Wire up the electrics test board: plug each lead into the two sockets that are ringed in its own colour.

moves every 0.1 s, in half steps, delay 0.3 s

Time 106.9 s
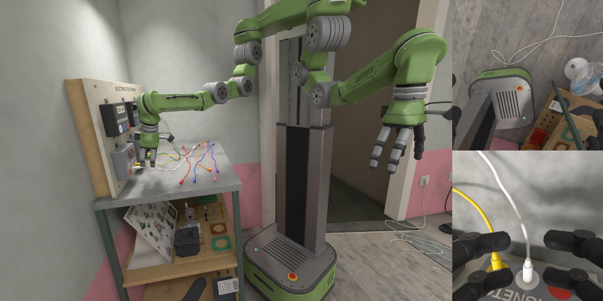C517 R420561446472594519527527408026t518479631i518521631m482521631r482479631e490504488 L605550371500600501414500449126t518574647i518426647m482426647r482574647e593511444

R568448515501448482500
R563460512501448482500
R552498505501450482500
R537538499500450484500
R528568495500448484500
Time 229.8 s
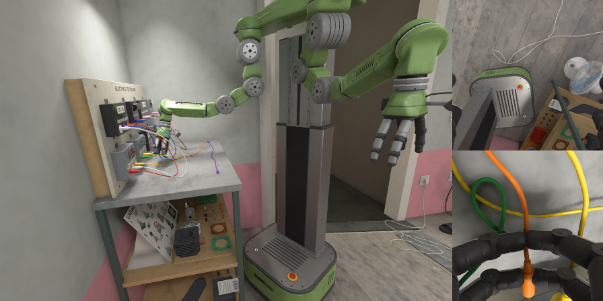C517 R408576502480593469515472405000t518493631i518505631m482510629r482490629e497518526 L604546371500600500414500449126t518574647i518426647m482426647r482574647e593507443

Rt501519484r500527480
hold
hold
hold
Rt500520484
hold
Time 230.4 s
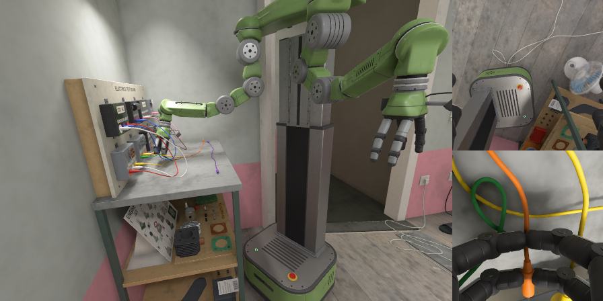C517 R408576502480593469515472405000t518493631i518505632m482510630r482489630e497518526 L604546371500600501414500449126t518574647i518426647m482426647r482574647e593507443

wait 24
Ri500471473
hold
hold
hold
hold
R488494499498502500500
R476492498
R477494500500502500500
R485494500
R490496499
R494496500500500500500
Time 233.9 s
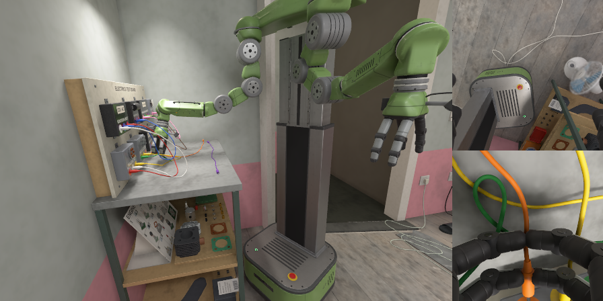C517 R404575501480593469514471405000t518493631i518505632m482510630r482489630e493517526 L604546371500600500414500449126t518574647i518426647m482426647r482574647e593507443

R494496500
R494498499
R494498499r500527479
R492494500
R487492501
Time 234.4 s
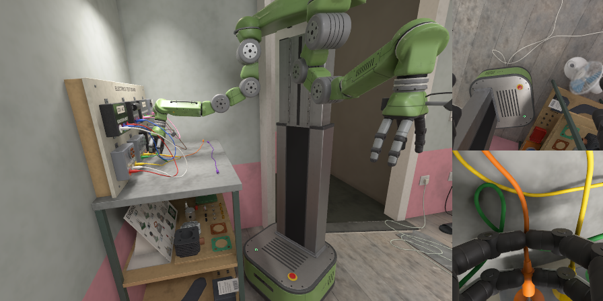C517 R402575501481593469514472405000t518493631i518505632m482510630r482489630e491516526 L605546371500600500414500449126t518574647i518426647m482426647r482574647e593507443

R485488502
R481484501
R479480503
R475480502
R473484501
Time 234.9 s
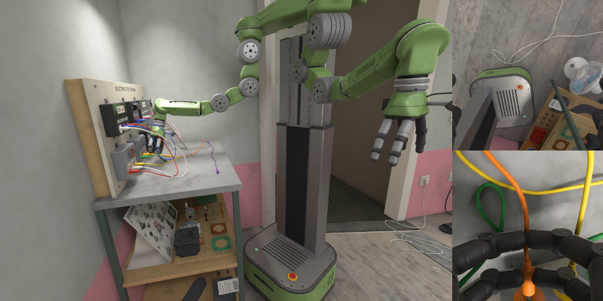C517 R401574501481593469514472405000t518493631i518505632m482510630r482490630e489515526 L605546371500600501414500449126t518574647i518426647m482426647r482574647e593507443

R473484499
R471484499m500472478
Rr500528478
R480488499
hold
